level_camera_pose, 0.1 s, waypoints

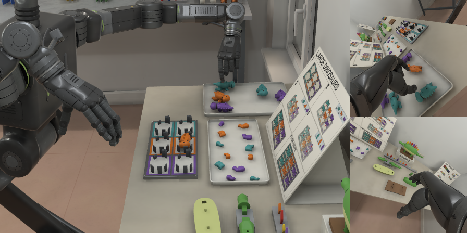R -193 514 947, 0 100 0, 97 0 -25, 96, tips 15 -12 123, 21 106 124, 4 106 125, -13 107 122, -28 104 102. L 145 747 1759, -1 100 -1, 27 1 96, 32, tips 15 -14 125, 15 -79 125, 6 -43 74, -10 -40 66, -21 -39 60. Base. Camera 827, -2 46 89, 100 4 0
R452629487500600500597500475096t500500500i500500500m500500500r500500500l500500500 L536687690499600499527501596032t500500500i500500500m500500500r500500500l500500500 B500500500

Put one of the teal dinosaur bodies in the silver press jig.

R452628487500600500597500475096 L541689701500600500512500599032t500501500
